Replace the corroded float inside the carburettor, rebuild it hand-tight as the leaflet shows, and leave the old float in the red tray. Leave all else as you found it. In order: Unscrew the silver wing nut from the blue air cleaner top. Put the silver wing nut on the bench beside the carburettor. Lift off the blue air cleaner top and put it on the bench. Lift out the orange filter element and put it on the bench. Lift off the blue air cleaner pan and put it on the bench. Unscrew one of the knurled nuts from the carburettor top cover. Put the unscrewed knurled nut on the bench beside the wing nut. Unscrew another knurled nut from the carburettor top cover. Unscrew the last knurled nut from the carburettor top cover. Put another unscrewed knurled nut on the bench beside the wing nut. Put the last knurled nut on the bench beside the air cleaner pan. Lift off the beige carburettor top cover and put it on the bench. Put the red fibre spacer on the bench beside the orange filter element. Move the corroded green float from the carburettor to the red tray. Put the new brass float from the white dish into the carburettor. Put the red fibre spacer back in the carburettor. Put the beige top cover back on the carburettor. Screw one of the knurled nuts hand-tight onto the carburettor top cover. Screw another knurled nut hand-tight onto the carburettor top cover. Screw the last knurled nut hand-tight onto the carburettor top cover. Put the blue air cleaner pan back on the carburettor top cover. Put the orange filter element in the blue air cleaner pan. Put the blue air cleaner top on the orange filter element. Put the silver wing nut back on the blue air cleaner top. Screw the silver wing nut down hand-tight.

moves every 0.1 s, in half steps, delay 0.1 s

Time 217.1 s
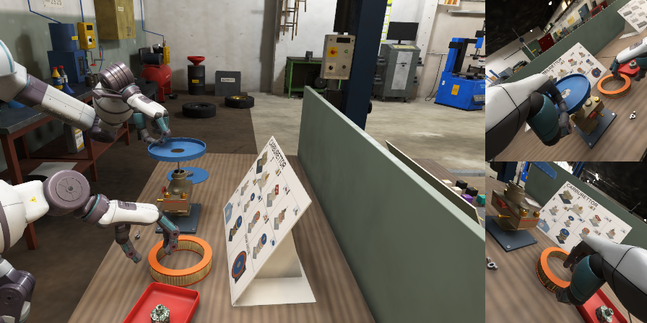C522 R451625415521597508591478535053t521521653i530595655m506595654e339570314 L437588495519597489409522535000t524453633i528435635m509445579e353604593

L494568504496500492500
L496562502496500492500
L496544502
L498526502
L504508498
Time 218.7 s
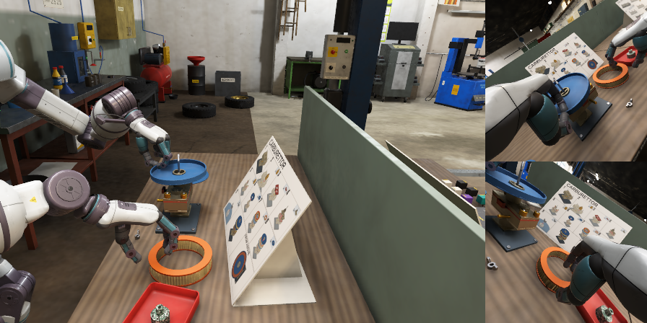C522 R451624415521597508591477535053t521521653i530595655m506595654e339570314 L437606495519598489409522535000t524453633i528435635m509445579e344611594

L498472502e516484505
L498464502
L498464502
L496462502
L496460502
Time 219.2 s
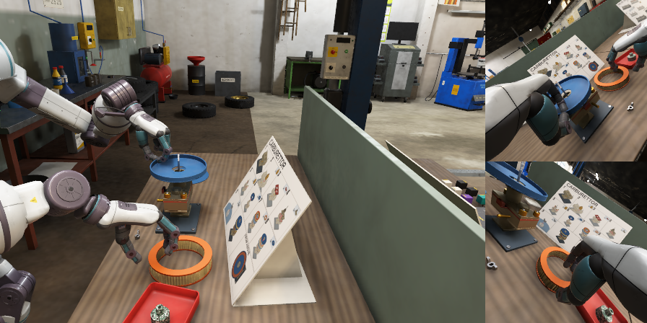C522 R451625415521597508591478535053t521521653i530595655m506595654e339570314 L437599495519598489409521535000t523453633i528435636m509445579e347609594

L498464500
L502464500
L502464500
L500466500
L500464500t505480488m500499500
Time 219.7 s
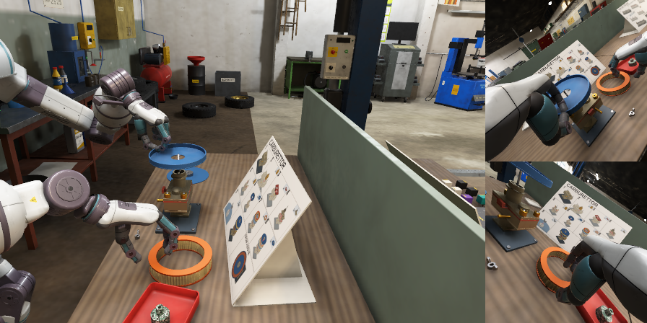C522 R451625415521597508591478535053t521521653i530595655m506595654e339570314 L437591495519598489409522535000t523453633i528435636m509445579e351605593

L500470500
L500480500
hold
hold
hold
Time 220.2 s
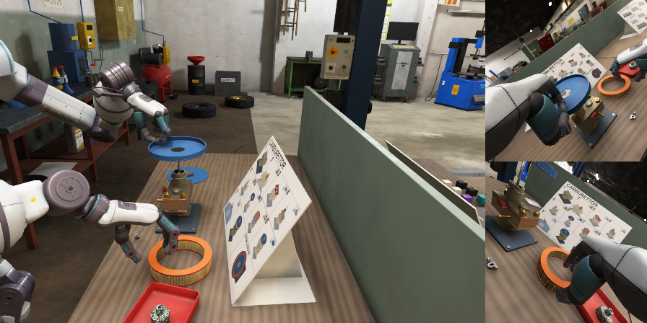C522 R451624415521597508591477535053t521521653i530595655m506595654e339570314 L437586495519598489409522535000t524453633i528435636m509444579e355603593

hold
L500518498496498500500
L500540498494498502500
L498560500494498500500
L496562502494500494500
L494564502494500492500
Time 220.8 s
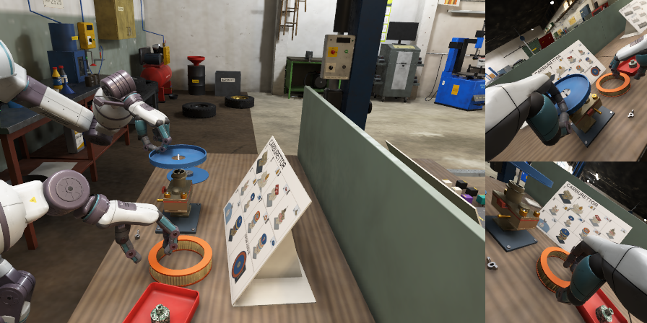C522 R451624415521597508591477535053t521521653i530595655m506595654e339570314 L437594495519597486408522533000t524453633i528435636m509444579e350607593

L494558502
L496542502498500496500
L498524502
L506510496
L510502492500500500500
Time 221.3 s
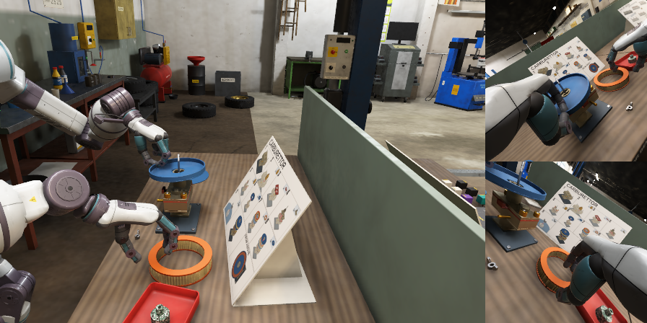C522 R451624415521597508591477535053t521521653i530595655m506595654e339570314 L436605495522596484409526533000t524453633i528435636m509444579e340613595

L508500494502500504500
L502500500504500506500
L500502502504500506500
L498504502504500504500
L498502502502500502500
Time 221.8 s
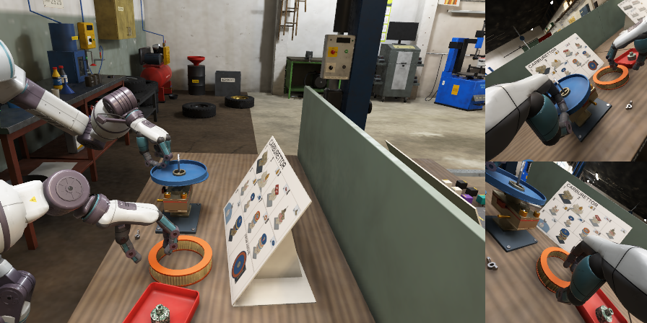C522 R451624415521597508591477535053t521521653i530595655m506595654e339570314 L437606494518597486408521533000t524453633i528435636m509444579e343612593

hold
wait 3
R500522504t500504500i500496500m500497500 L500500500500500500500t503490495i502510494
R502542506t500505500i500494500m500495500 L500502500t500501500i500501500
R502548506t500505500i500494500m500495500 Li499500500
R502534500t500504500i500494500m500495500 Li499499500
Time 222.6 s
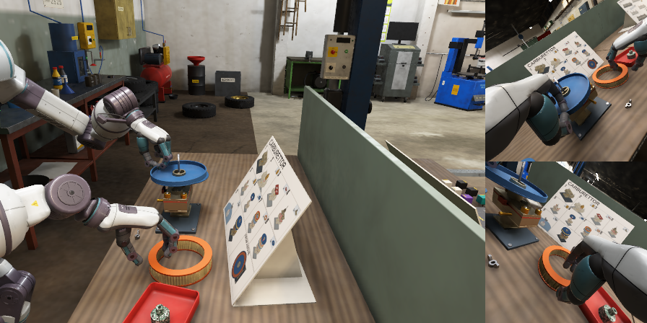C522 R451629415521597508591478535047t522524653i530591655m506592654e339572315 L437606495517598487408520534000t524453633i529435636m509444579e344612593

R500518500t500504500i500494500m500495500 Lt500501500i500499500
Rt500504500i500494500m500495500 Lt500501500i500499500
Rt500504500i500494500m500495500 Lt500505500i499495500m500500501
Rt500504500i500494500m500495500 L500496500t500508500i498488499m500501506
Rt500504500i500494500m500495500 L498474496t501511501i498483498m500500507
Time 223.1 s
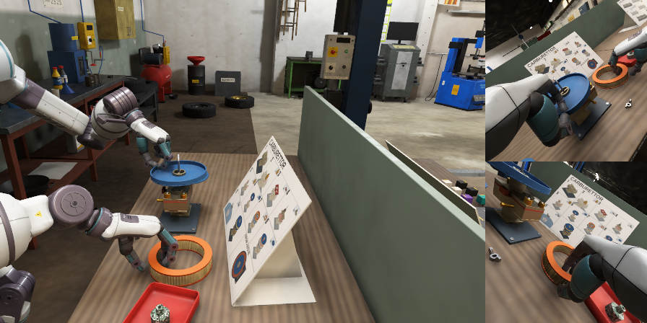C522 R451633416521597508591477535032t522530653i529581655m506584654e339574316 L437606495517598487408520534000t524456633i528432636m509444579e344612593

Rt500505500i500494500m500495500 L500450496t501511501i498483498m500500507
Rt500505500i500494500m500495500 L502440508t500511501i499490500m500500507
Rt499505500i500494500m500495500 L505452528502500502500t500510500i499493501m500501506
Rt499500500m500495500 L513478565504500506500t498511506i499493503m500501504
Rt500505498i500495498m500499499 L518506595504498508500t497509511i498492508m500501502e468464559
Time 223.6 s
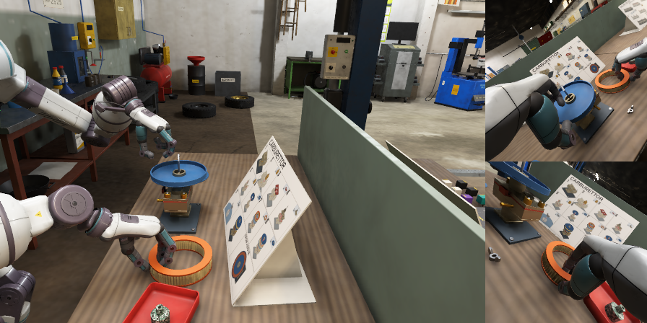C522 R451633415521597508591477535018t522536654i529573655m506576655e339574316 L437596496517598488408520534024t524473634i525411635m509445590e348608594

Rt501515496i500490496m500497498 L522524611504498508500t497505508
Rt502525492i500485494m500494497 L520534607504498506500t500502502
Rt503527491i500483493m500493497 L518546599506498506500t501499498
Rm501492497 L516556591506498506500
L517560587506498506500
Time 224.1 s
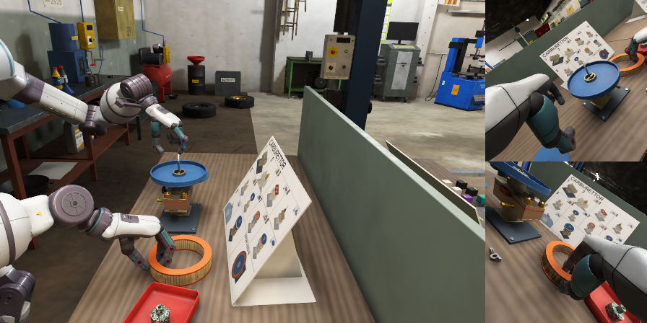C522 R451633416521597508591478535015t522538653i530571655m506575654e339574316 L442602521511599492407513533036t522481642i523403643m509446592e338600608

L517560589506498506500t500500499
L516558591506498504500
R500496500 L514558591504498506500
R500474498 L516558593504498506500
R500448498 L518556595506498506500
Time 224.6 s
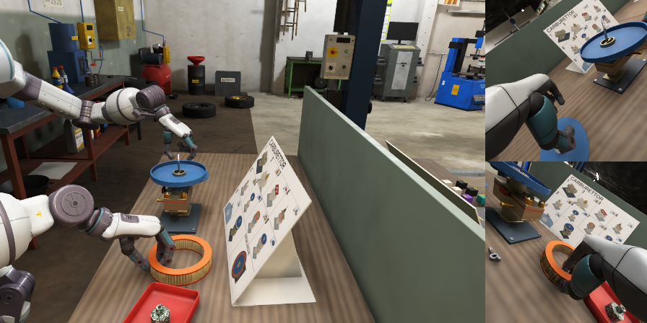C522 R451633416521597508591478535014t522538653i531571655m506575654e339574316 L445617543505600496406506533035t523480641i523403643m509446592e327597616

R497416516e514470495 L517564587
R492400540e528472503 L511572570504500502500
R492390554 L505570536
R492390556 L502554506502500500500
R492392550 L498534492
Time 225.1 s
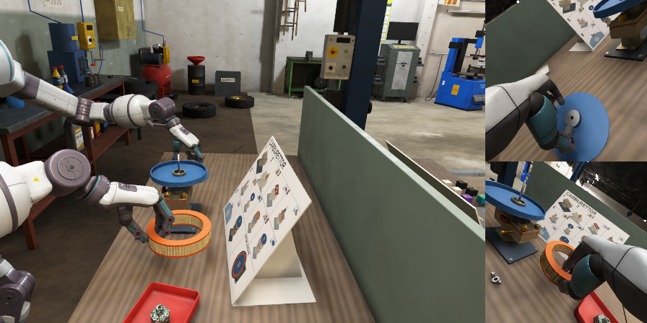C522 R450613421521597508591477535014t522538653i531571655m506575654e344569316 L449633562502600499406502533035t523480641i523403643m509446592e321595619

R492392548
R490398556e555480526
R487408570
R487420584
R484432593
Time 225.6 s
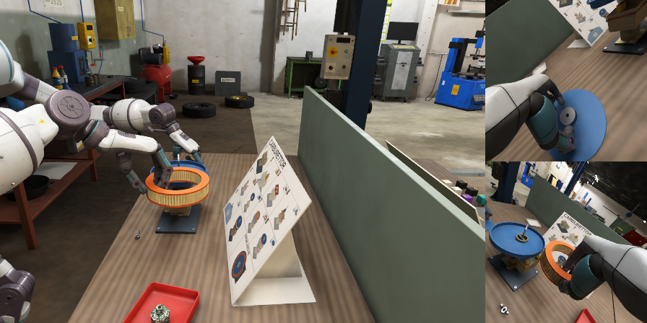C522 R447587435521597508591477535014t522538653i531571655m507575654e357565322 L449638561502600500405502533035t523480641i523403643m509446592e321597618

R482444599e585500571
R482452603t504525492i498483493e585498577
R480468611e583504587
R477486615e578510595
R480504605
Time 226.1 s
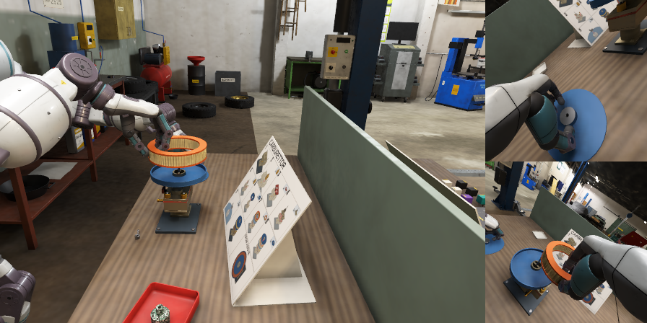C522 R443574460521597508591478535014t522538653i529571655m506574654e378565341 L449638561502600500405502533035t523480641i523403643m509446592e321597618

R485522583
R492546542
R496568508
R498568490e475532483
R500550494e481522485
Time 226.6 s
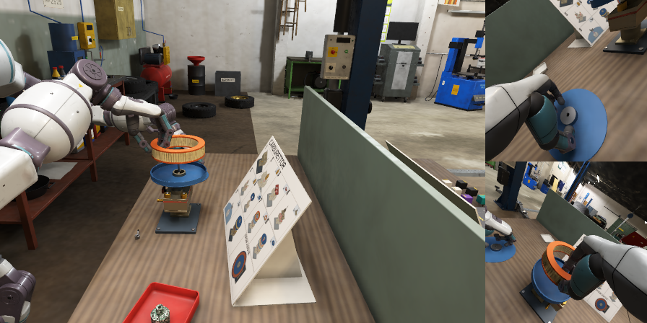C522 R440582477520598508591478535014t522538653i529571655m506574654e386572355 L449638561502600499405502533035t523480641i523403643m509446592e321597618

R500526500
R500512502
hold
hold
hold
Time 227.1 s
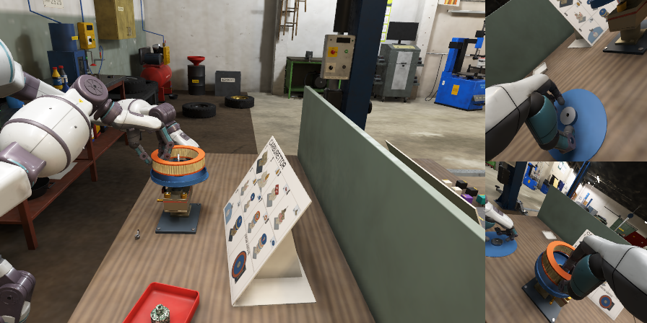C522 R440589477521597508591478535014t522538653i529571655m506574654e383575353 L449638561502600499405502533035t523480641i523403643m509446592e321597618

hold
hold
R500506502502500496500
R498514504502500492500
R498518504502500490500
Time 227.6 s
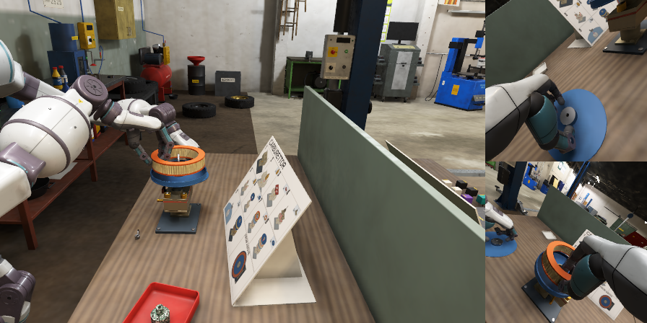C522 R440589477522597509591477535014t522538653i529571655m506574654e383575353 L449638561502600499405502533035t523480641i523403643m509446592e321597618

R500518504502498490500
R502520502
R500522500502500498500
R496512498
R492504496500500502500
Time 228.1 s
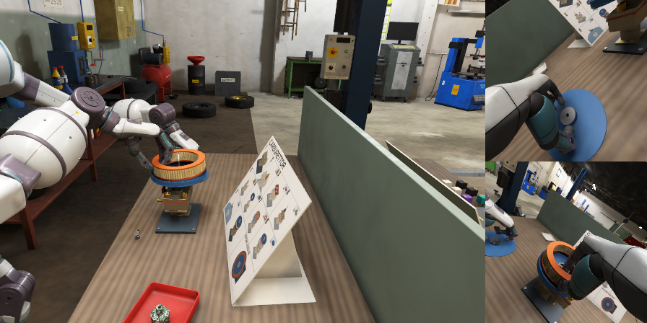C522 R440594477527596510589471535014t522538653i529571655m506574654e380579352 L449638561502600499405502533035t523480641i523403643m509446592e321597618

R496502498498500504500
R502506500498500506500
R504510502498500506500
R504508502498500504500
R502504502
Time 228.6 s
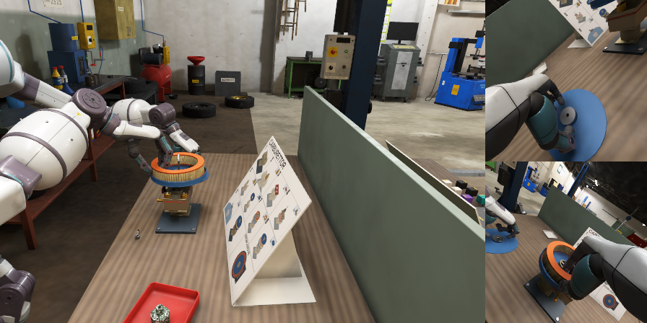C522 R440596477523597509590475535014t522538653i529571655m506574654e380580352 L449638561502600499405502533035t523480641i523403643m509446592e321597618

hold
hold
hold
hold
R500502500t501513496i500491497m500496498 L500512500t501497494i501503494
Rt500501500i500499500m500499500 L500524498t501495492i501505492
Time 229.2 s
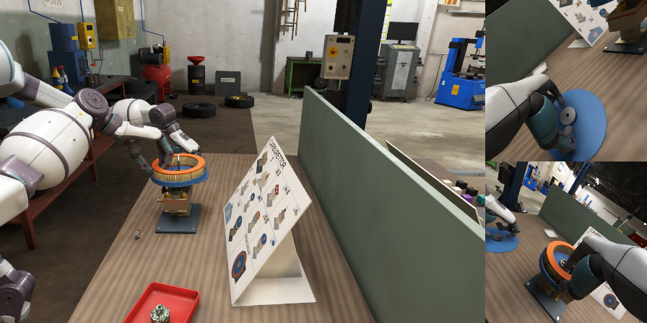C522 R440597477522597508590476535014t522538653i529571655m506574654e381580353 L449638561502600499405502533035t523480640i523404642m509446592e321597618

R500504500t500499500i500501500m500501500 L500528498t501496494i501504494
L500520500t501497498i501504498
Rt500500499i500501500m500501500 L500512500t501497500i501505500
Rt500499500m500501500
Rt500495500i500505500m500506500 Lt500498500i500505500
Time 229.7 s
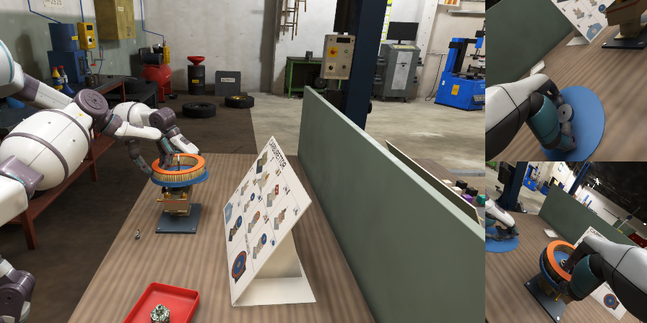C522 R440597477523597508590476535018t522536653i529574655m506576654e380580353 L449642561502600499405502533025t524474633i525412635m509446592e320599617

Rt500491500i500513499m500509500 Lt500496500i499500500
Rt499487500i500515499m500511500 Lt500497499i500503499
R502496500t499485500i500513500m500510500 Lt501490497i502510496m500500497
R502478500t500493500e510482500 Lt502483494i503517493m500501496
R502456502t500500501 Lt502481494i503519492m500500496
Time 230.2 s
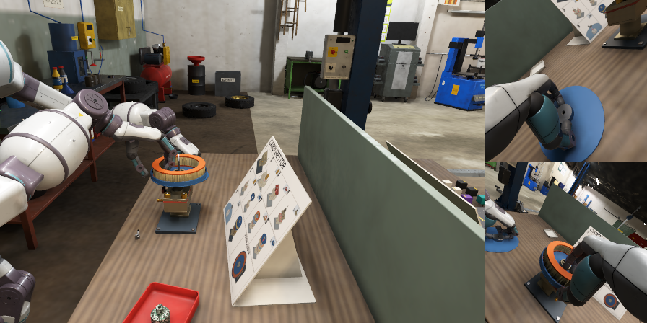C522 R440597477523597508590476535049t521520653i529590654m506590654e380580353 L449642561502600499405502533021t524472633i525414634m509446591e320599617

R502432500t500504500 Lt502480494i503520493m500500496
R500426496500502502500t500504500i501500500 L500500500m500500496
R495450474500512506500 L500490504m500500496
R488488449498524512500e497484486 L500472504t502479493m500500496
R483510435497532514500e489492480 L503436486
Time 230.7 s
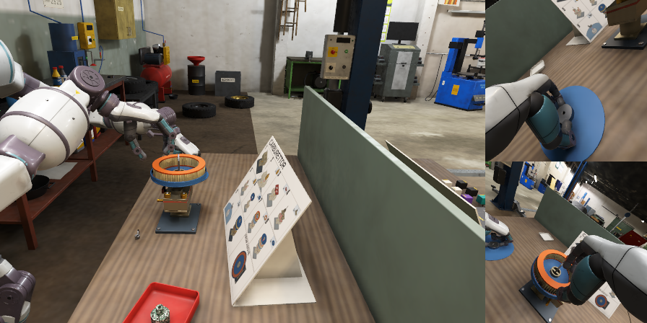C522 R439583474520598508593478531047t522524653i530592655m506591654e384573353 L449642562501600500405501533021t524471634i525415635m509446584e320599617

R483512435497536514500e491494484 L504404460t502479492m500500496
R482514439497536516500 L504398440
R486520441497536516500 L507408434
R486548443497530514500 L507414434m500498499
R486580445498524512500 L506414436
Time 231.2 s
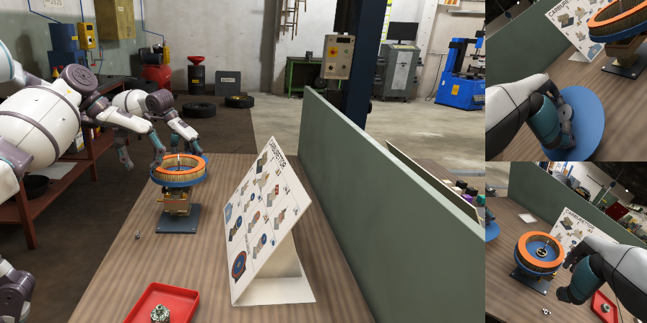C522 R434587458510600502600490502047t522524653i530592655m506591654e381572349 L450620550502600500405502532021t524471634i525415635m509446579e328596616

R488602455498520510500e459536472 L504412436
R489608466498518508500e465536481 L505410434
R491612472498516506500e463540485 L506408438
R491612472498514506500e461542484 L506414438
R493584476500512504500e468530489 L507420426
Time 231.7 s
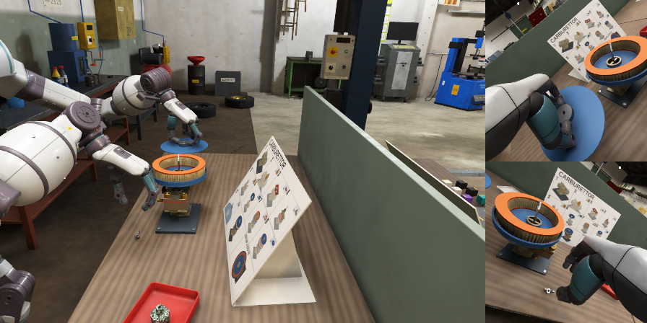C522 R432613449502600500599498486047t522524653i530592655m506591654e372581344 L451598535502600500405502532021t524471634i525415635m509444579e343594610

R495552484500510504500 L507436412
R498522492 L508458400
R500506498 L508472396
L508484396
L508484396e563496432
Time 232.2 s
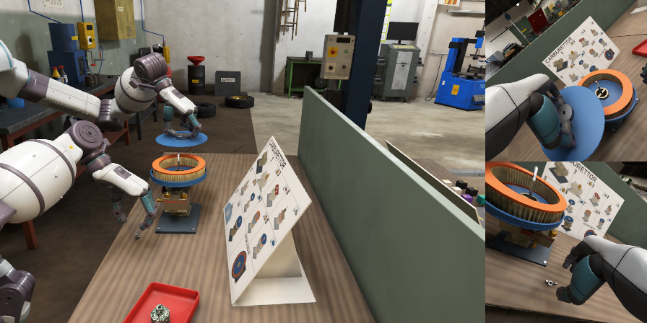C522 R431623446500600500598500480047t522524653i530592655m506591654e368586342 L453586511502600499405502532021t524471634i525415635m509444579e362592596

L508486388e563494426
L508488386
L508498408
L504510442
L501512476
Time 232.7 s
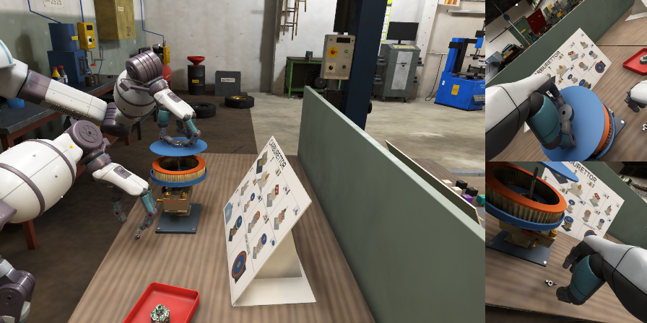C522 R431623445500600500598500480047t522524653i530592655m506591654e368586342 L455584486501600500405501532021t524471634i525415635m509444579e376591578

L498504494
hold
hold
hold
hold
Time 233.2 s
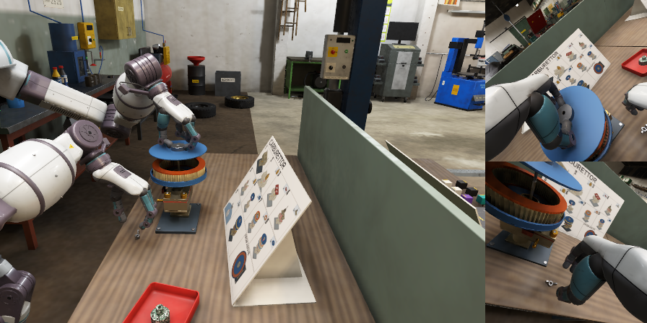C522 R431623446500600500598500480047t522524653i530592655m506591654e368586342 L455585484502600499405502532021t524471634i525415635m509444579e377592576

hold
Rt500499500i500502500
Rt500491502i498511502m500490496
Rt500478502i495524502m500474476
Rt500472500i493527499m502466453
Rt500473497i494524496m503477448
